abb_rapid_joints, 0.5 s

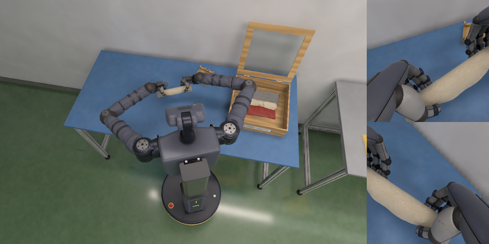R joints 90 41 -99 100 69 -46 62, 585 -82 995, -11 30 -95, 98 21 -4, 31, tips 16 20 125, 21 68 126, 4 64 126, -13 60 122, -28 59 109. L joints 80 39 -86 101 60 -56 66, 582 59 998, -9 -30 -95, -99 16 4, 32, tips 17 -19 125, 21 -67 126, 4 -64 126, -13 -60 122, -27 -60 109. Torso joints 735. Base. Camera -395 74 2341, 46 -6 -88, -20 -98 -4
T_ROB_R: MoveAbsJ [89.7,41.3,-99.3,100.0,68.6,-46.1,62.3], vmax, fine, tool0;
T_ROB_R: g_MoveTo 30.7;
T_ROB_R: Set_thumb [15.9,20.0,125.0];
T_ROB_R: Set_index [20.7,68.0,126.2];
T_ROB_R: Set_middle [3.9,63.5,125.7];
T_ROB_R: Set_ring [-12.6,59.7,121.9];
T_ROB_R: Set_little [-27.5,59.4,109.1];
T_ROB_L: MoveAbsJ [80.0,38.6,-86.2,101.3,60.1,-56.2,66.3], vmax, fine, tool0;
T_ROB_L: g_MoveTo 31.8;
T_ROB_L: Set_thumb [17.5,-18.6,124.9];
T_ROB_L: Set_index [20.8,-67.0,126.1];
T_ROB_L: Set_middle [4.3,-63.9,125.5];
T_ROB_L: Set_ring [-12.8,-59.6,121.8];
T_ROB_L: Set_little [-27.5,-59.6,109.3];
Set_torso [735.0];
Set_base [0.0,0.0,0.0];

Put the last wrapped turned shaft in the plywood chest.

T_ROB_R: MoveAbsJ [88.3,43.6,-94.5,86.0,97.7,-47.5,17.9], vmax, fine, tool0;
T_ROB_R: g_MoveTo 15.8;
T_ROB_R: Set_thumb [15.8,39.1,121.1];
T_ROB_R: Set_index [20.3,56.2,123.5];
T_ROB_R: Set_middle [3.9,58.5,123.7];
T_ROB_R: Set_ring [-12.2,57.4,121.1];
T_ROB_R: Set_little [-27.5,59.3,109.1];
T_ROB_L: MoveAbsJ [81.4,28.0,-86.0,103.2,50.3,-71.5,92.4], vmax, fine, tool0;
T_ROB_L: g_MoveTo 16.8;
T_ROB_L: Set_thumb [16.8,-41.9,119.5];
T_ROB_L: Set_index [20.9,-53.8,122.3];
T_ROB_L: Set_middle [4.6,-57.0,123.0];
T_ROB_L: Set_ring [-12.0,-56.5,120.4];
T_ROB_L: Set_little [-27.5,-58.6,109.3];
Set_torso [735.9];
